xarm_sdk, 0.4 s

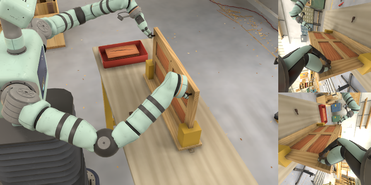R 629 -155 289, 58 8 -81, -14 99 0, 5, tips 13 28 104, 13 52 105, 6 38 53. L 565 292 290, 56 10 -82, -17 99 0, 5, tips 13 -27 104, 14 -52 105, 5 -38 53. Base. Camera 335 -989 1075, 10 74 -67, 99 -14 0
right.set_servo_cartesian([628.9, -154.5, 288.8, 179.9, 36.0, -172.0])
right.set_gripper_position(50)
right.move_thumb(13.5, 27.5, 104.4)
right.move_index(12.9, 52.0, 105.0)
right.move_middle(5.6, 37.7, 52.9)
left.set_servo_cartesian([564.9, 291.6, 290.0, -180.0, 34.7, -170.2])
left.set_gripper_position(50)
left.move_thumb(12.8, -27.5, 104.1)
left.move_index(13.7, -51.8, 105.2)
left.move_middle(5.2, -37.8, 52.7)
base.move(0.0, 0.0, 0.0)

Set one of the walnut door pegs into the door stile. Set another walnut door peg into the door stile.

right.set_servo_cartesian([632.1, -154.4, 288.2, 179.9, 36.0, -172.1])
right.set_gripper_position(0)
right.move_thumb(13.5, 42.5, 99.4)
right.move_index(15.9, 37.0, 100.0)
right.move_middle(5.5, 37.2, 53.6)
left.set_servo_cartesian([568.5, 292.1, 289.1, -180.0, 34.8, -170.2])
left.set_gripper_position(0)
left.move_thumb(14.9, -41.5, 99.1)
left.move_index(15.7, -36.8, 100.1)
left.move_middle(5.2, -37.3, 53.4)
base.move(-0.1, 0.0, 0.0)
